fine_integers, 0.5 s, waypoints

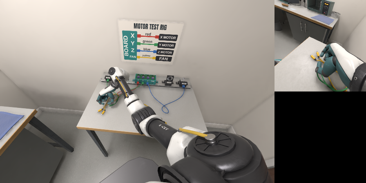R 547 -138 42, -34 26 -91, 52 85 5, 10, tips 18 29 106, 18 65 108, 6 43 74, -10 40 66, -22 39 60. Base. Head -34 45. Camera 77 -50 631, 56 -40 -72, -56 -83 2
54670,-13756,4205,-7303,-26267,-2278,1001,1751,2914,10626,1805,6481,10784,600,4349,7446,-979,3998,6634,-2150,3879,5979,0,0,0,-5980,7767

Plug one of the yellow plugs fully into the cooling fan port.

52816,-10475,469,-8659,-25906,-2582,1020,1755,2892,10637,1801,6494,10790,595,4351,7458,-981,3999,6558,-2101,3895,5913,5,0,-1,-5982,7767
